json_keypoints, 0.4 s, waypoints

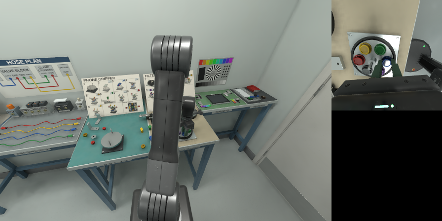R 454 -172 43, 0 0 -100, -96 -29 1, 24. Base. Camera -82 -8 648, 79 -6 -62, -8 -100 0
{"arm": {"points": [454.9, -171.4, 162.6, 475.7, -165.5, 42.4, 433.1, -178.2, 42.7]}, "base": [0.0, 0.0, 0.000]}

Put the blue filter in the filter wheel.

{"arm": {"points": [454.7, -172.1, 162.3, 482.6, -164.1, 42.1, 425.7, -181.1, 42.5]}, "base": [0.1, -0.1, 0.000]}
